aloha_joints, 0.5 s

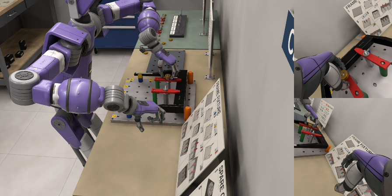R joints 84 102 -76 114 118 -38 -38, 392 -380 164, 14 10 -98, 80 57 17, 62, tips 15 8 124, 23 85 125, 6 85 126, -10 41 66. L joints 114 48 -113 133 43 -66 85, 412 94 103, -1 0 -100, -97 25 1, 35, tips 15 -21 125, 24 -72 125, 6 -71 125, -10 -41 66. Torso joints 495. Base. Camera 557 -1335 924, -15 82 -55, 99 14 -6
[1.989, 0.838, -1.975, 2.326, 0.746, -1.148, 1.485, 0.37, 0.015, -0.021, 0.125, 0.024, -0.072, 0.125, 0.006, -0.071, 0.125, -0.010, -0.041, 0.066, 1.458, 1.783, -1.331, 1.990, 2.060, -0.665, -0.668, 0.64, 0.015, 0.008, 0.124, 0.023, 0.085, 0.125, 0.006, 0.085, 0.126, -0.010, 0.041, 0.066, 0.495, 0.000, 0.000, 0.000]

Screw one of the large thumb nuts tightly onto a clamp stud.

[1.940, 0.460, -1.889, 2.135, 1.076, -1.808, 2.473, 0.36, 0.016, -0.021, 0.124, 0.024, -0.072, 0.126, 0.006, -0.072, 0.125, -0.010, -0.041, 0.066, 1.458, 1.783, -1.332, 1.990, 2.061, -0.665, -0.669, 0.64, 0.015, 0.008, 0.124, 0.023, 0.085, 0.125, 0.006, 0.085, 0.126, -0.010, 0.041, 0.066, 0.495, 0.000, 0.000, 0.000]
